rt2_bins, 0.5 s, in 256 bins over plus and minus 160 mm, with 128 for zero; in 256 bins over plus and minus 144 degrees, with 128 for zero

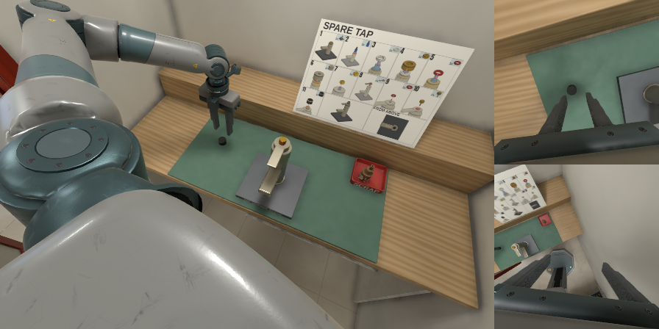R 463 -181 776, 4 -13 -99, -22 -97 12, 128. L 458 519 103, -1 0 -100, 23 -97 0, 47. Base. Head 44 56. Camera 105 52 718, 40 39 -83, 70 -72 0

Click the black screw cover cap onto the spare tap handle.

0 128 128 128 128 128 128 0 128 135 99 128 128 131 161 128 128 128 128 128
